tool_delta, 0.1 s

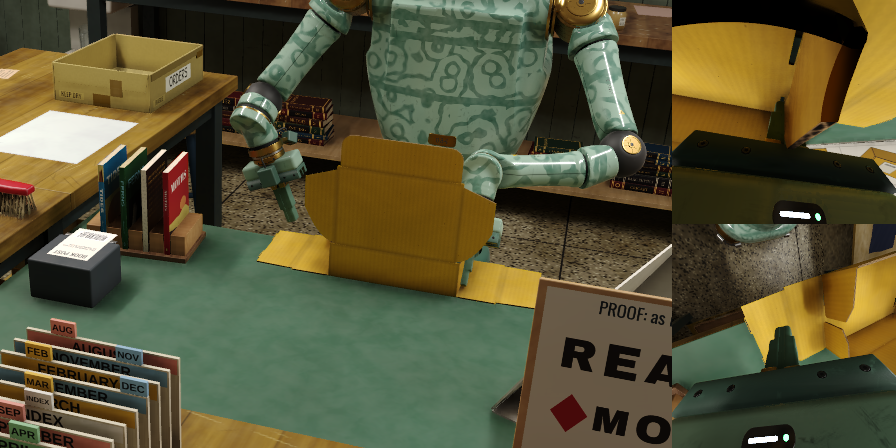R -46 778 1751, 38 92 -11, 88 -40 -25, 0. L 276 820 1593, -18 81 -56, 95 0 -30, 2. Base. Camera 839, 2 41 91, 100 -5 0

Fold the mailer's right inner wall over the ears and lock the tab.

R520459504493500500501 L504500505500501500498 B500500500
